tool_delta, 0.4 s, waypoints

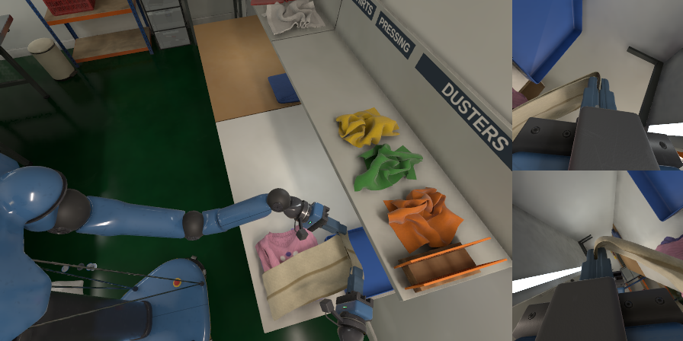R 268 776 112, 33 20 92, -35 93 -8, 3. L 247 778 238, 89 30 -35, 34 -94 7, 5. Base. Camera 1002, -3 86 51, 100 3 0

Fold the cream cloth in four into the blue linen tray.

R500500500500500500502 L500500500500500500498 B519501500
